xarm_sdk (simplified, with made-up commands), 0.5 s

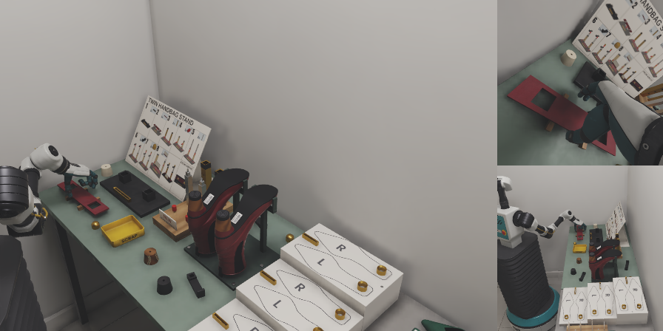R 626 -251 44, -1 0 -100, 55 -84 0, 76, tips 15 1 124, 24 92 126, 6 93 125, -10 40 66, -21 39 60. Base. Camera -993 -519 1076, 83 -20 -52, -23 -97 0
arm.set_servo_cartesian([625.9, -251.4, 44.2, -179.8, 0.2, 33.1])
arm.set_gripper_position(672)
arm.move_thumb(14.9, 1.5, 124.0)
arm.move_index(23.5, 92.2, 125.7)
arm.move_middle(6.0, 92.5, 125.4)
arm.move_ring(-9.9, 40.0, 66.0)
arm.move_little(-20.9, 39.2, 59.8)
base.move(0.0, 0.0, 0.0)

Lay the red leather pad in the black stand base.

arm.set_servo_cartesian([625.6, -251.8, 15.3, -180.3, 0.0, 33.1])
arm.set_gripper_position(547)
arm.move_thumb(15.0, 10.6, 124.0)
arm.move_index(23.5, 86.2, 125.6)
arm.move_middle(6.0, 85.2, 125.4)
arm.move_ring(-9.9, 40.1, 65.7)
arm.move_little(-21.4, 39.3, 60.3)
base.move(0.0, -0.1, 0.0)
